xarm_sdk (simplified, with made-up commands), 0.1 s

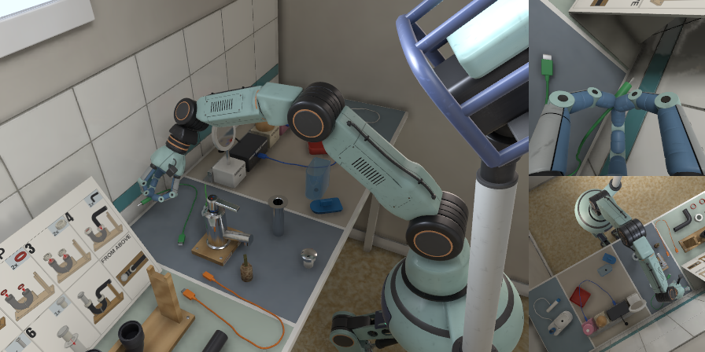R 681 -39 127, 42 49 -76, 91 -23 36, 1, tips 0 -10 133, 4 2 130, -8 7 133. Base. Camera 198 724 855, 17 -77 -62, -98 -19 -3
arm.set_servo_cartesian([681.5, -39.1, 127.3, 154.9, -32.9, 89.9])
arm.set_gripper_position(5)
arm.move_thumb(0.0, -10.2, 133.3)
arm.move_index(4.1, 2.2, 130.1)
arm.move_middle(-8.1, 6.6, 132.6)
base.move(0.0, 0.0, 0.0)

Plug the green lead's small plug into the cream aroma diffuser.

arm.set_servo_cartesian([676.4, -71.4, 174.0, 151.9, -36.1, 79.8])
arm.set_gripper_position(0)
arm.move_thumb(0.0, 0.2, 125.7)
arm.move_index(-4.7, -2.6, 123.1)
arm.move_middle(3.8, -2.4, 122.5)
